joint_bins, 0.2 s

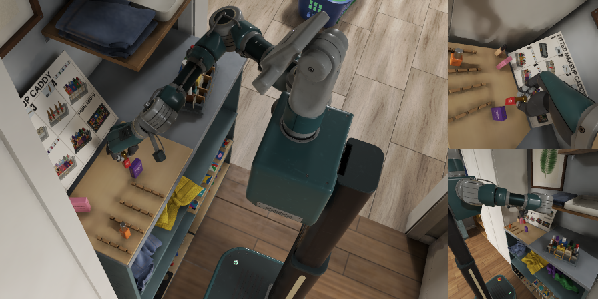R joints 73 38 -98 116 32 -63 52, 503 -13 165, 13 -16 -98, 80 59 1, 7, tips 15 36 124, 24 57 125, 6 58 125, -10 42 56, -22 42 51. Torso joints 867. Base. Camera 42 571 1321, 15 -52 -84, -93 -36 6

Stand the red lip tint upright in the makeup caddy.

129 157 126 151 130 140 113 0 129 131 127 128 127 128 128 127 127 128 128 128 128 128 127 128 128 128 128
